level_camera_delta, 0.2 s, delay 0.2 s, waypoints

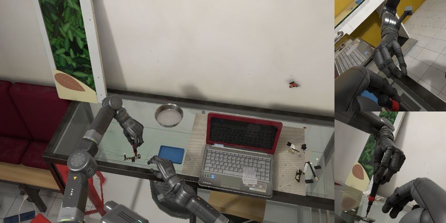R -133 1372 887, -62 57 53, -12 -74 66, 20, tips 15 29 125, 24 64 126, 6 64 125, -10 40 66, -21 39 60. L -211 1310 971, 1 100 -8, -83 5 55, 7, tips 15 -35 124, 26 -59 126, 6 -56 125, -10 -43 56, -22 -42 51. Camera 1422, -3 75 66, 100 5 0

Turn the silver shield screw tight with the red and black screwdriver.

R500500499500500500499t500500500i500499499m501500500r500500501l500500499 L501499499500460500493t507481493i495517493m500503498l500500500
